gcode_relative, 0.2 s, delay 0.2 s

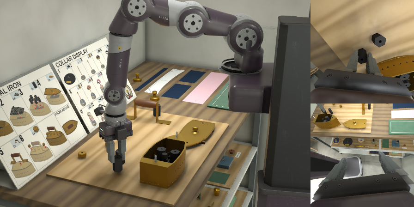R 352 -81 263, -1 68 -73, 100 1 -1, 94. L -12 562 65, 0 0 -100, 63 -78 0, 27. Base. Camera -1384 240 818, 92 13 -37, 14 -99 1

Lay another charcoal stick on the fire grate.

T1 G91 G1 X0.1 Y-0.3 Z-0.1
T2 G91 G1 X-1.7 Y-36.1 Z32.5 A0.2 B0.1 C-0.5 S20.9
